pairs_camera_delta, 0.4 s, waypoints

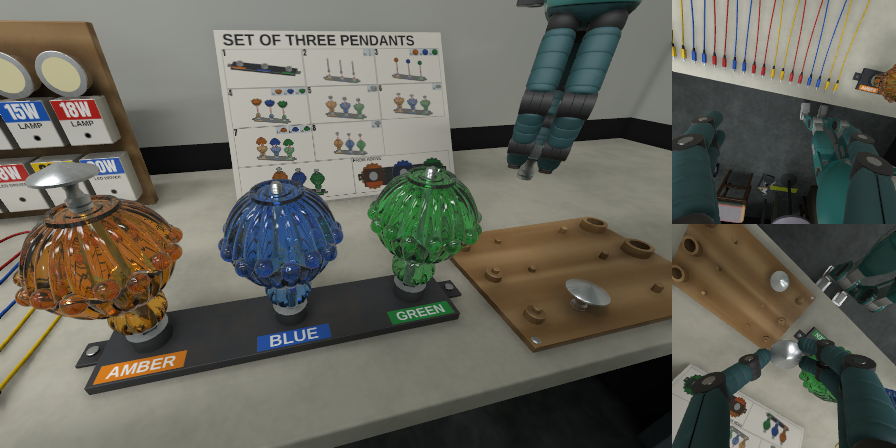R 180 -71 252, 0 85 53, -55 44 -71, 29, tips 0 -23 145, 12 23 146, -12 23 146. L -424 -49 -15, 0 85 53, 93 -20 31, 126, tips 0 75 145, 12 -74 147, -12 -74 147. Base. Head -18 32. Camera 243, 0 -85 -53

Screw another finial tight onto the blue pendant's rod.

R: position x=-72 y=-12 z=-26 rotation rx=-0.3 ry=-27.5 rz=-17.2 grip=-15 thumb thumb_x=+0 thumb_y=+10 thumb_z=-3 index index_x=+0 index_y=-7 index_z=-2 middle middle_x=+0 middle_y=-9 middle_z=-3 | L: position x=+0 y=+0 z=+0 rotation rx=+0.3 ry=+0.2 rz=+0.2 | base forward=+0 left=+0 turn_left=+0.0 | head pan=+0.3 tilt=-0.3
